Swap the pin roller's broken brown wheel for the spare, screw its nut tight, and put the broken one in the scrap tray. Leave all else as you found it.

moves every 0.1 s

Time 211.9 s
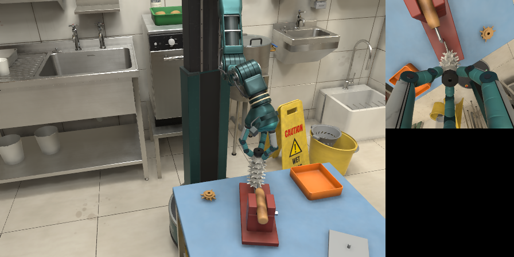C530 R551640456499600500436500577032t500476653i521512652m479512653e537599537

R498500501501447500500
R499500502501447500500t500499500i501501500
R500499503500447499500m499500501
R500499504500449499500i501501500
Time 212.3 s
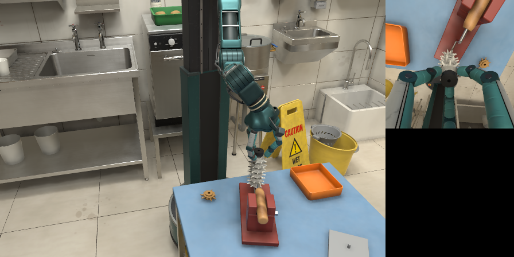C530 R551640456499600499400499507035t500474653i522513652m477513652e534590527

R500499504501452500500
R500498505501466500500
R500498505500486499500
hold
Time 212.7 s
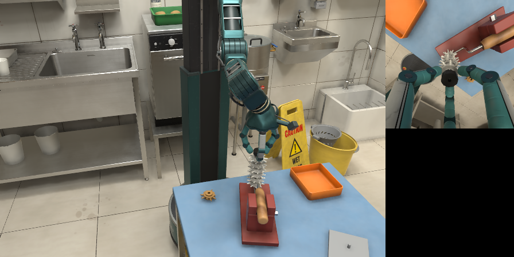C530 R551640456500600500409500459036t500474653i523513652m477513653e534580519

R499499505500500500500
hold
Rt500501500i499500500m502499500
Rt500505500i496498500m505497500
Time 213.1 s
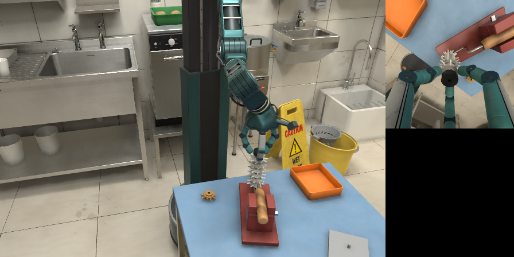C530 R551640456500600500409500459035t500474653i523513652m477513653e534580519

R500498505500501500500t500505500
Rt500505500i496498500m505497500
R499499505t500500499i496498500m501499499
R499499504500501499500t500502499i499499500m503498499
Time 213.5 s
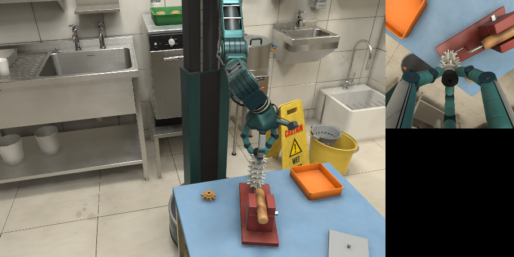C530 R551640456500600500409500459028t500478653i519511653m480511654e534580519

Rt500508497i492496496m510494495
R499499504500503500500t500513495i487493493m515491492
R499499504499505500500m515491492
R499499503499519500500t500512495i487492494
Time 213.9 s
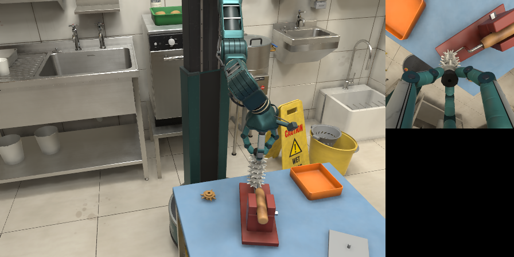C530 R551640456500600500407500463025t500479652i518510652m482511652e534581519

R499499502499539500500t500514494i485491492m517490491
R499499502500551500500
R499499502500554500500
R499500501499554500500t500515493i484490491m518489490
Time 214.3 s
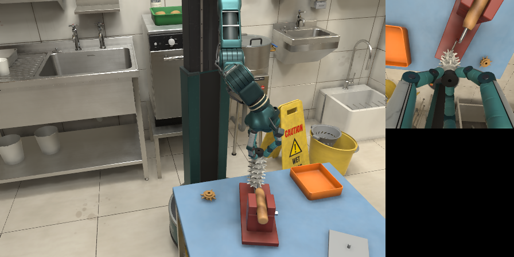C530 R551640456499600501405499530025t500479652i518510652m482510652e534593530

R499500501499553500500t500516493i482489490m519488489
R499499502499554500500m520488489
R499499502499553500500
R499499501499537499500
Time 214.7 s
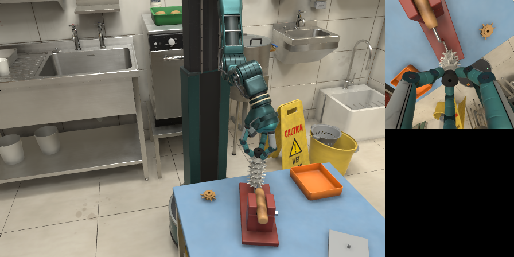C530 R551640456500600501456499590024t500479652i518510652m482510652e538600539

R499499501499516500500
hold
hold
R499499501500498500500t500514494i484490491m517489491
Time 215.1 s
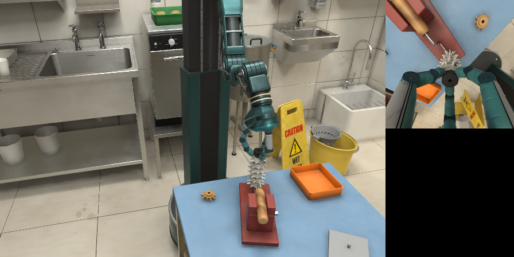C530 R551640456500600500469500595024t500479652i518510652m482510652e539601540

R499499501500497500500t500506498i492495497m508495497
R499499501500495500500t500499500i500500501m500500501
R499499501500490500500t500499500i501500500m499500500
R499500502501473500500t500498499i501501499m499501499
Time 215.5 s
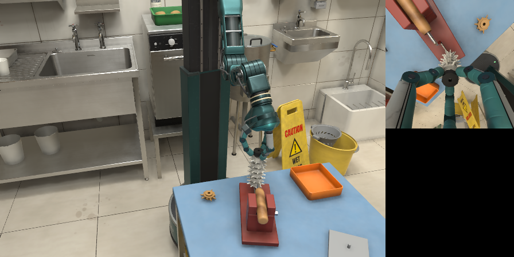C530 R551640456499600499464500593028t500478653i519511653m480511654e539601539

R498501502501456500500t500498500i501501499m499501499
R498501502500448500500t500496500i503501499m497501499
R499500502500446499500t500497500
R500500503501447499500i502501500
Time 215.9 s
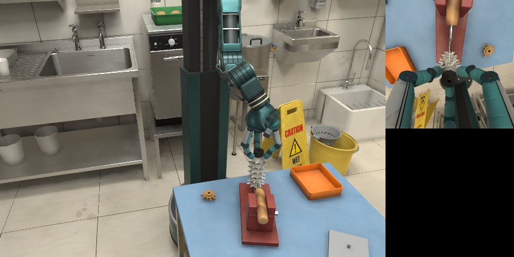C530 R551640456499600499410499544034t500474652i522513652m478513652e535595533

R500499503501447499500
R500499504501449499500
R500498504501452500500
R500498505501468500500
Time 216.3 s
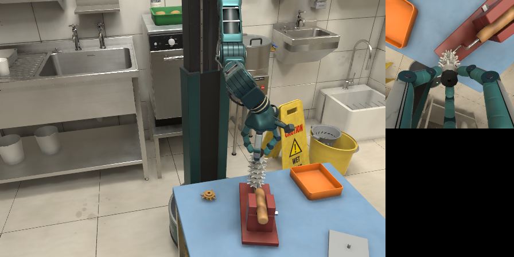C530 R551640456499600500405499470036t500474652i522513652m477513652e534582521

R500498505500487499500
hold
hold
R499498505500501500500
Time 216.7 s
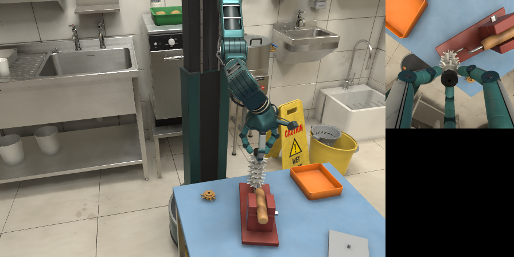C530 R551640456500600500409500458036t500474652i522513652m477513652e534580519

hold
Rt500504500i497498500m503498500
Rm504498500
R500499505t500504500i496498500m504498500
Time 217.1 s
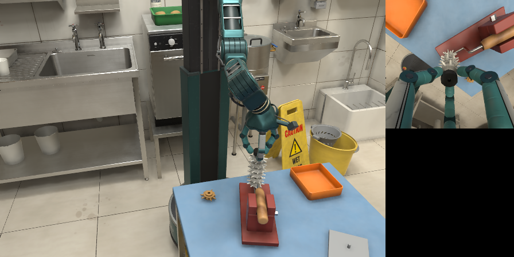C530 R551640456500600500409500459031t500476652i521512652m479512652e534580519

R500499505500501500500t500499500i496498500m504498500
Ri496498500m499500500
R499499505500501500500t500501500i499500500m502499499
R500499505500502500500t500508498i492496496m509495496
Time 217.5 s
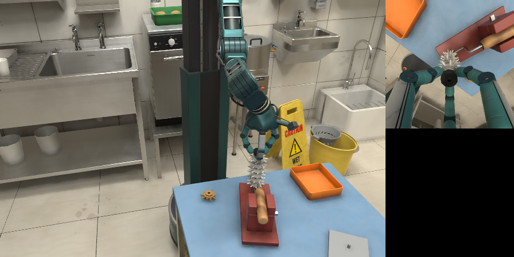C530 R551640456500600500408500460029t500476652i518510653m479512653e534580519

R500499505500504500500t500510497i490494495m512493495
R499499504499512499500t500510496i488493494m513492494
R499500503499530500500i487493493m514492493
R499500503499545500500t500510496
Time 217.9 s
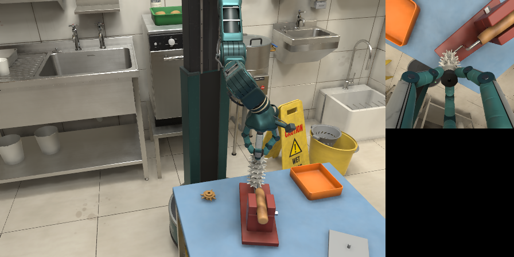C530 R551640456500600500404500474026t500478652i517510652m481511652e534585523

R499500502499551500500
R499500502500553499500t500512495i485492492m516491492
R500500502499554499500t500513494i484491491m518490491
R500500502499554500500t500514493i483490490m519490490
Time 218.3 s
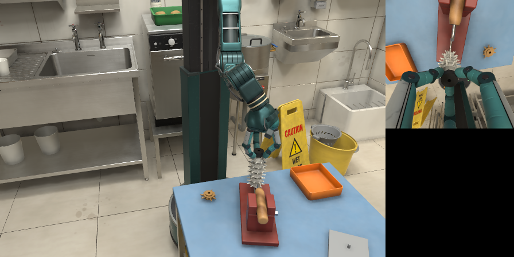C530 R551640456500600500418500557025t500479652i517510652m481511652e535597534

R500500501499554500500
R500500501499547500500
R500499501499526500500i482490490m519490490
R500499501499508500500
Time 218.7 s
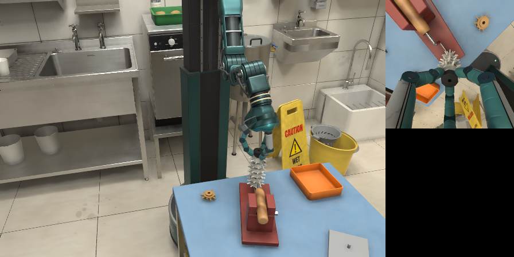C530 R551640456500600500468500595025t500479652i517510652m482511652e539601540

hold
hold
R499500501500498500500t500509496i488493494m513493494
R499500501501497500500t500502499i497498499m503498499
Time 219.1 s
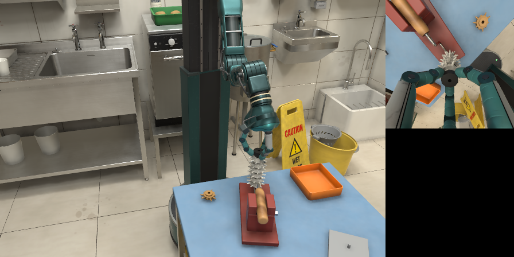C530 R551640456500600499469501595025t500479652i517510652m481511652e539601540

R499500501501495500500t500499500i501500500m499500500
R499500501500490500500t500499500i501501500m499501500
R499500501500474500500t500498500i501501500m499501500
R499500502501456500500t500497500i501501500m499501500
